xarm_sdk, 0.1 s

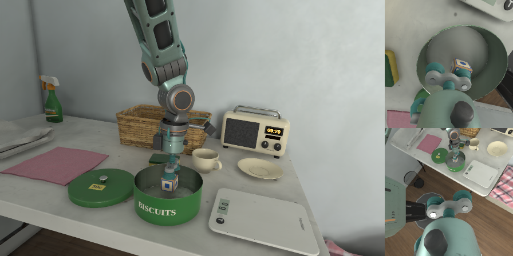R 462 -86 450, -2 69 -72, 100 2 -2, 40. L 523 329 74, -1 -2 -100, -65 -76 2, 0. Camera 292 -125 349, 51 81 -29, 86 -51 8
right.set_servo_cartesian([462.4, -85.7, 449.7, -178.8, -43.6, 90.1])
right.set_gripper_position(850)
left.set_servo_cartesian([523.1, 329.3, 73.9, 178.8, -0.2, -40.6])
left.set_gripper_position(0)

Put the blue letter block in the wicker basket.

right.set_servo_cartesian([461.7, -85.8, 450.1, -178.9, -43.6, 90.1])
left.set_servo_cartesian([525.9, 334.8, 124.9, 182.3, -1.4, -40.7])
